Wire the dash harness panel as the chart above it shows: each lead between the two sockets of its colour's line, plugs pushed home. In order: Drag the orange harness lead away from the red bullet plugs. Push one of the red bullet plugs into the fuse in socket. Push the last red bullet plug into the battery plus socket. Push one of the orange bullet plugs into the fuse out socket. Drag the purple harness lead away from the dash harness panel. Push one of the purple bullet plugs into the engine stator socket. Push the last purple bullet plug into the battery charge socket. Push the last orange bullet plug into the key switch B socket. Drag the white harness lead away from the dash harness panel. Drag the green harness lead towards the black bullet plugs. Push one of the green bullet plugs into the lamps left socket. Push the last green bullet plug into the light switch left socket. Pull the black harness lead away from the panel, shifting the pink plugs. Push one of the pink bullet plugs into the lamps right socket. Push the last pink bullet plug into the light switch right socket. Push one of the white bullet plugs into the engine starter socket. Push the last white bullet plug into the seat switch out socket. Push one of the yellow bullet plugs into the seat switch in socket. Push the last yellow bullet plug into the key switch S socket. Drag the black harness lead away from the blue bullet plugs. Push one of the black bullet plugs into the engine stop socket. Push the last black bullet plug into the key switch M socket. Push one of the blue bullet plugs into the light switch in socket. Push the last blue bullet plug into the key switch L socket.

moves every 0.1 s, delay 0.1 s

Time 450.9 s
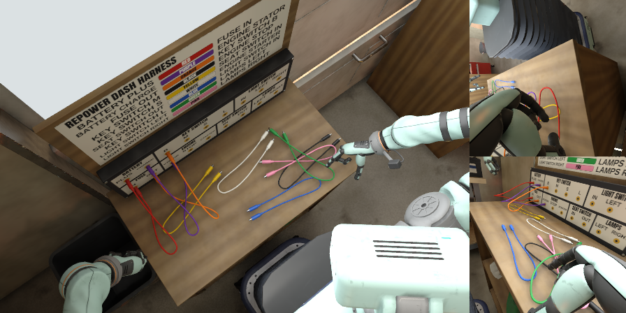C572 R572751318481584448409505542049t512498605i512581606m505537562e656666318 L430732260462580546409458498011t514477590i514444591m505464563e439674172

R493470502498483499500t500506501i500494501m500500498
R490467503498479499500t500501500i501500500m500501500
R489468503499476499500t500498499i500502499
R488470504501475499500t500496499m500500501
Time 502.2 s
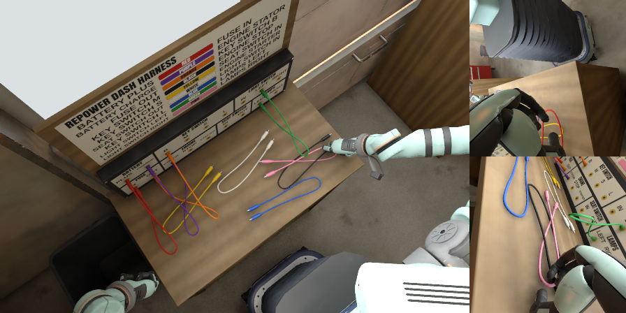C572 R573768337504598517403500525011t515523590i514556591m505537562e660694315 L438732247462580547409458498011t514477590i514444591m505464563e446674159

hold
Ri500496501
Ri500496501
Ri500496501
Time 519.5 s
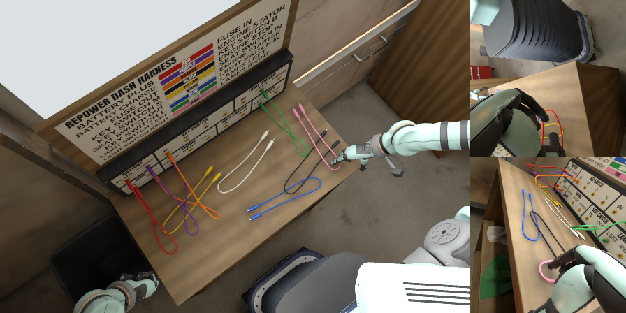C572 R580765325496598483402499520053t513494604i513584606m505537562e662680312 L438732247462580547409458498011t514477590i514444591m505464563e446674159

R503498499
R504497498
R504497498
R502497499
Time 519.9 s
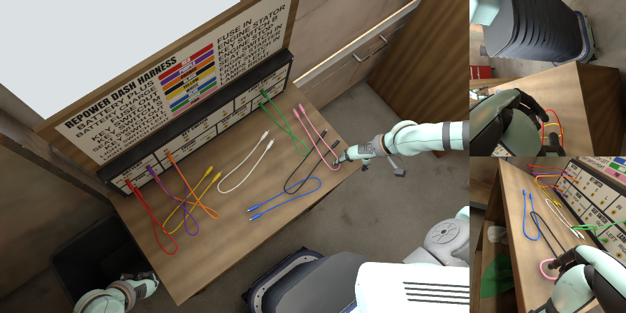C572 R581764325496598483402499519053t513495604i513584606m505537562e663679311 L438732248462580547409458498011t514477590i514444591m505464563e446674159

R501497499
R500496500
R499495500
R498493500
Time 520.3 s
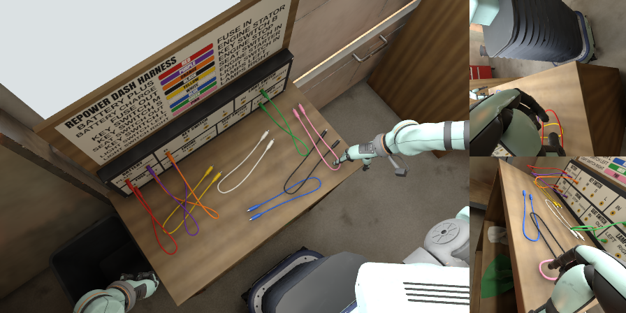C572 R581763325496598483402499519053t513495604i513584606m505537562e663678311 L438732247462580547409458498011t514477590i514444591m505464563e446674159

R497492500
R497491500
R497490500
R498488499
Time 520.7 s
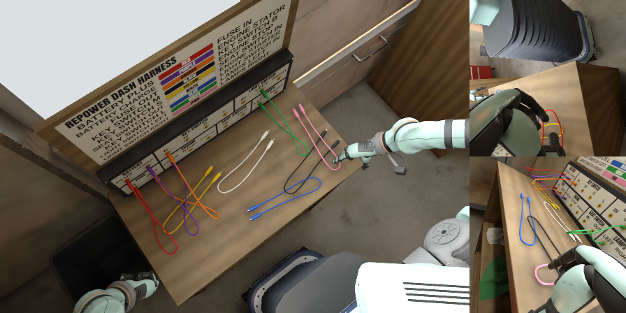C572 R580760325496598483402499519053t513495604i513584606m505537562e662677311 L438732247462580547409458498011t514477590i514444591m505464563e446674159

R500487499
R501486499
R501486499
R500491499
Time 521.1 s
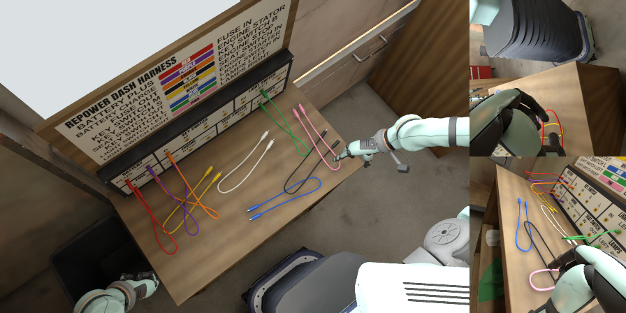C572 R580755325496598483402499520053t513495604i513584606m505537562e663673309 L438732247462580547409458498011t514477590i514444591m505464563e446674159

hold
hold
hold
R501493500500499500500t500503501i500499500
R500488502501498500500t500507501i500497501m500500499
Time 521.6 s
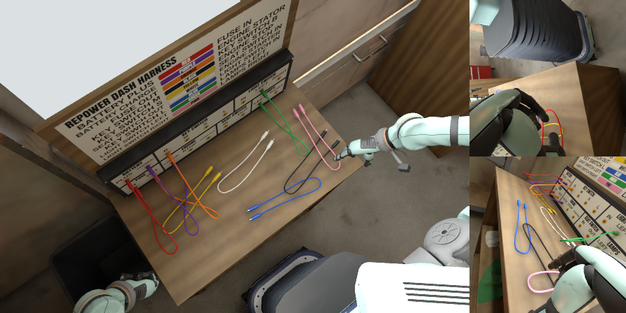C572 R579754325496598483402499520053t513495604i513584606m505537562e663672309 L438732248462580547409458498011t514477590i514444591m505464563e446674159

R496488510506495499500t500502500i500500499m500500501
R491491520512490499500t500502500i500499500m499500500
R485494531518485497500t500505501i500494501m500500499
R481498539522483496500t500511501i500491501m500500497
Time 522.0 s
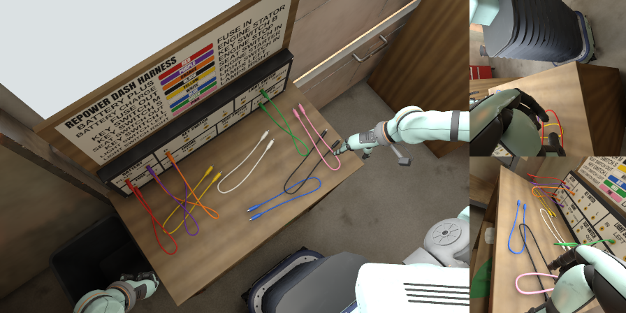C572 R577749330498600492401499511048t513498605i513581606m505537562e662673310 L438732247462580547409458498011t514477590i514444591m505464563e446674159

R480499542524482496500t500511501i500493501
R480498542525481497500m500500497
R479498541524481498500m500500497
R479498541524482499500
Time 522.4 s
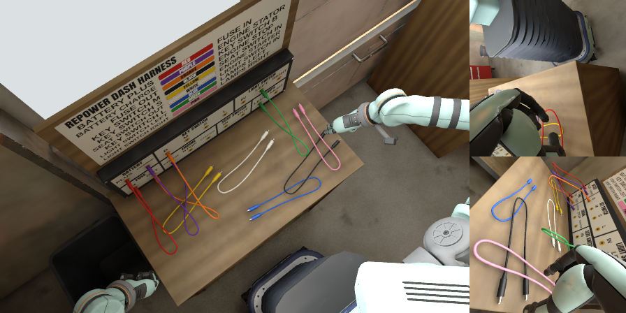C572 R570749347502598521401505487033t513508606i513569608m505537560e656685318 L438732248462580547409458498011t514477590i514444591m505464563e446674159

R480499540522484501500t500501500m500500497e482519513
R482501536519485502500
R487509527514489502500m500500498
R492517517509494502500m500500498
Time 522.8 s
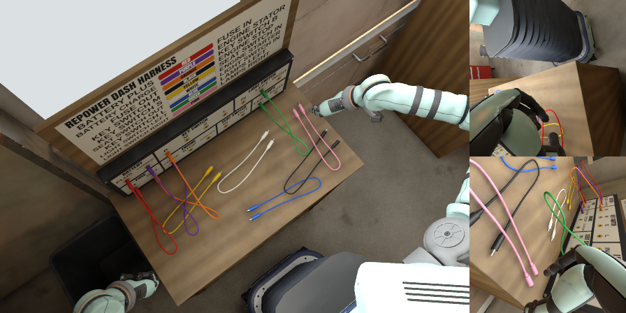C572 R559749368491584553409514462030t513511606i513569608m505537556e648694324 L438732247462580547409458498011t514477590i514444591m505464563e446674159

R496517508505497501500m500500498
R499512502
R501506499m500501498
hold
